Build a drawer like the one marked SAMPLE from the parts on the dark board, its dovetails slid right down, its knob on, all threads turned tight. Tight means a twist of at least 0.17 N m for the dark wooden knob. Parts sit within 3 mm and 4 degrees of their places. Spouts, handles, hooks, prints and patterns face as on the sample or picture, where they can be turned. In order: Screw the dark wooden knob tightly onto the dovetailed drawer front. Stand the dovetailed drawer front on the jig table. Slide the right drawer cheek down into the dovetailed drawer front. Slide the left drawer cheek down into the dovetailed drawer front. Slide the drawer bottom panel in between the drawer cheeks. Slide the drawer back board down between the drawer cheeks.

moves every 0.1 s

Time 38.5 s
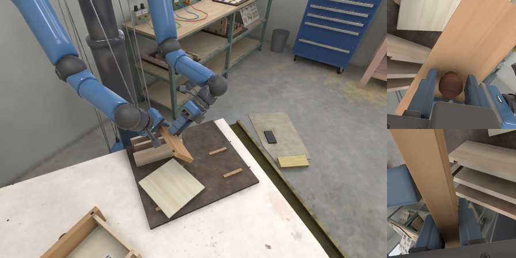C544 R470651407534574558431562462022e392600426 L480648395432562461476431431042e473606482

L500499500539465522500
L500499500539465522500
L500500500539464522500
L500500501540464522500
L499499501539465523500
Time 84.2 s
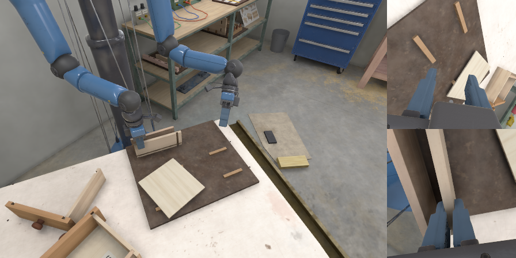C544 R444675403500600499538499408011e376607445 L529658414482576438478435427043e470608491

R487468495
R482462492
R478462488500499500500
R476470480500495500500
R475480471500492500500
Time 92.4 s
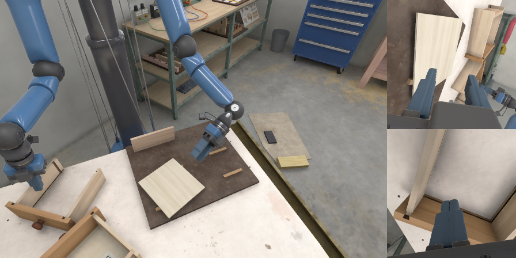C544 R370667350494599490592510537000e365607436 L500666379436550442463414466043e490598465

R530498511497471505500
R530498510497471505500
R530498510497471505500
R530499511497471505500
R530498511496471505500
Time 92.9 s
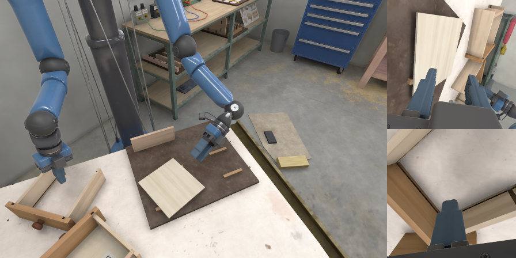C544 R387666356492598480556521580000e366608444 L500666379436550442463414466043e490598466

R530498511496471506500 L500500500499500500500
R530498510496471506500
R530498510497471506500
R531498510497472506500
R531498510496472506500
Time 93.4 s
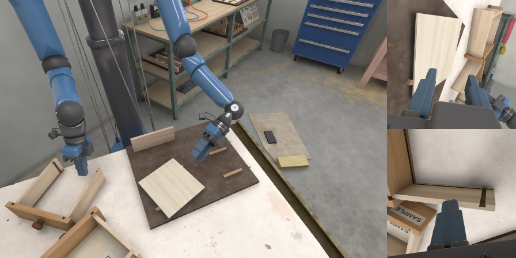C544 R404665362495595469503531595000e366608449 L500666379436550441463413466043e490598465

R531497511495471507500
R531497511495472507500
R531497510495472507500
R531498510495472507500
R531498510495472508500
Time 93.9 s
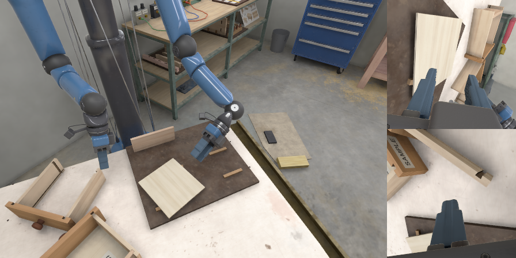C544 R421664368501591459449536578000e365608450 L500666379436550441463413466043e490598465

R531498511494472508500
R531497511494472507500
R531498511494472508500
R532497511493472508500
R532497511493473508500
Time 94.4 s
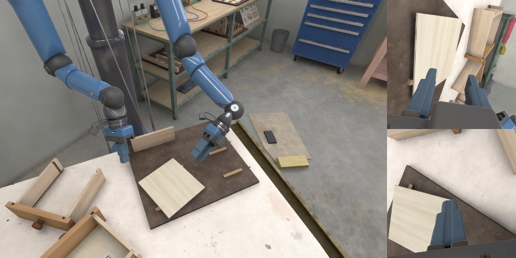C544 R439663374512586451412532535000e367608450 L500666379436550441463413466043e490598465

R531497511493473508500
R532497511492473508500
R532497511491473508500
R532498512491473508500
R532497512491473508500
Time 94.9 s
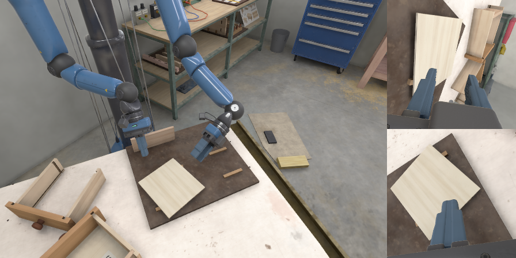C544 R456661380525581447403517481000e371608448 L500666379436550441463413466043e490598465

R531497511491474508500
R528497510491476507500
R521498508493482505500
R513499505495489503500
R506499503498495501500
